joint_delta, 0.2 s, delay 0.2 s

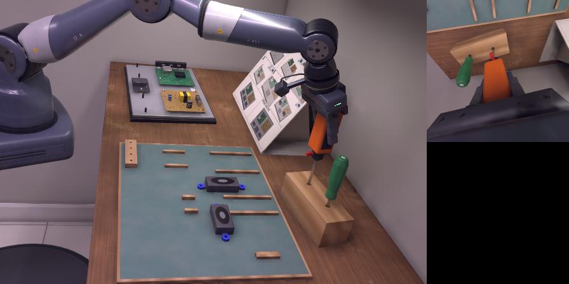R joints 44 64 25 12 73 -34, 610 -470 209, 36 -7 -93, 21 98 1, 42. Torso joints 523. Base. Camera -112 -1053 635, 51 71 -48, 85 -51 14

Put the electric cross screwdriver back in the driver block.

R500513545505443486490
